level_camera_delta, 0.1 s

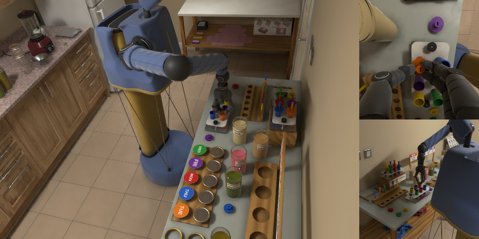R 128 1263 1415, -1 100 0, -93 -1 35, 14, tips 0 -20 176, 15 16 177, -15 17 177. Base. Camera 1397, -8 68 73, 99 11 0

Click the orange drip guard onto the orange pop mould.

R500500500499503500486t500510496i500496498m500492498 B500500500
